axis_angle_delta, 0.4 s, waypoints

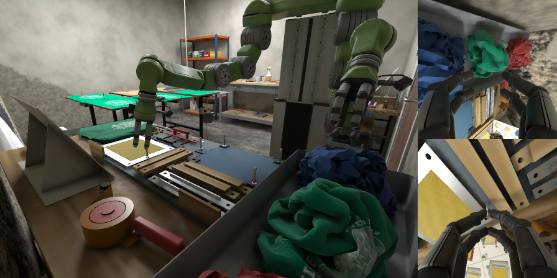R 708 -271 103, 18 -13 -97, 54 84 -1, 2, tips 19 -7 147, 18 11 147, -18 6 146, -18 -4 146. L 521 288 227, 64 1 -76, 76 1 64, 49, tips 18 33 146, 18 -32 146, -18 -32 146, -18 33 146. Base. Camera 1051 349 356, -71 -62 -33, -66 75 -1

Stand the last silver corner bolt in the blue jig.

right position: -6.0 5.4 1.3; rotation: -0.28 -0.17 -0.94 26.2; gripper: 0.0; thumb: 0.0 1.2 -0.6; index: 0.0 -2.0 -0.9; middle: 0.0 -1.4 -0.7; ring: 0.0 1.6 -0.8
left position: -0.1 0.1 0.0; gripper: 4.9; thumb: 0.0 0.0 0.0; index: 0.0 0.0 0.0; middle: 0.0 0.0 0.0; ring: 0.0 0.0 0.0
